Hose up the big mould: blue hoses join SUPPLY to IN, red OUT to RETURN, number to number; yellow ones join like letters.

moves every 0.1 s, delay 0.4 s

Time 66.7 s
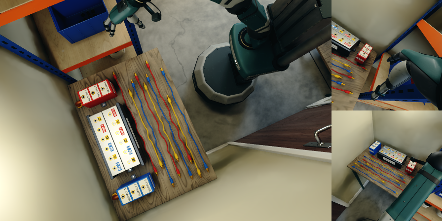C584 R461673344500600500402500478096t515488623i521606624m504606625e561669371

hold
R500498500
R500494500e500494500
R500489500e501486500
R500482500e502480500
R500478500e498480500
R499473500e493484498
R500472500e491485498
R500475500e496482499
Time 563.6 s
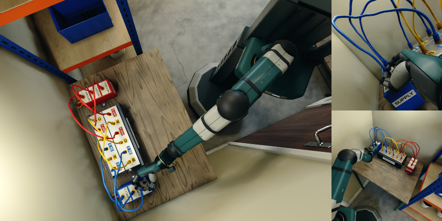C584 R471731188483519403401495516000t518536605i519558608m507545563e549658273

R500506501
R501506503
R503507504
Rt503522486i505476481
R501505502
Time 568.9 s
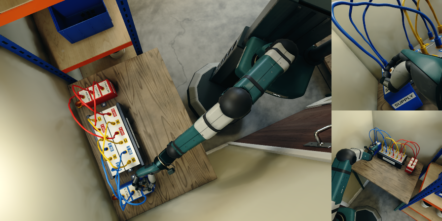C584 R471729188484525404401495515000t519537605i519553607m506545562e550656274

R500505500t500504499i500500497m500499506
R501500499t499492502i498512500m500498507
R500499499t499490503i498513501m500500509
R500498500t498488503i498513501m500500506
R501495505t499495501i499505501m500501504
R503491511499501500500t500499499i500501500m500500502
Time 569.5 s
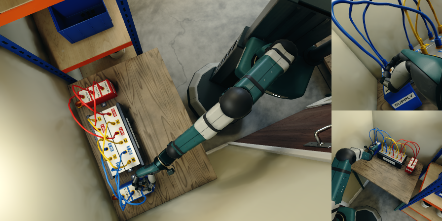C584 R471729188484526405401496515000t519537605i519554607m506544565e550655274

R509486520i500498500
R517482527500501500500t500501499
R526481532500501500500
R532481533
R536481533
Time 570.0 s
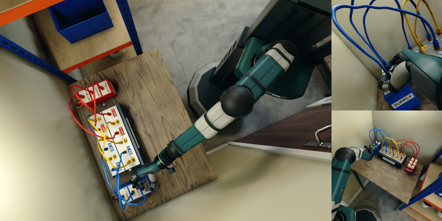C584 R471728189484526405401496516014t517527607i517568608m506544573e551652276

R536479533500500500500
R536477533
R534476531500500500500
R530477527
R525480522500500500500
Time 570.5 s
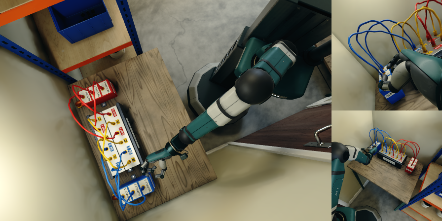C584 R484718206482526405402497518012t517528606i517566608m506543574e558635284

R520485517
R514489512
R507494506
hold
hold
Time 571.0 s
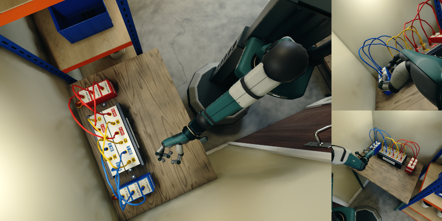C584 R499707221481526405402497519012t517528606i517566608m506543574e570620295

hold
hold
hold
hold
hold
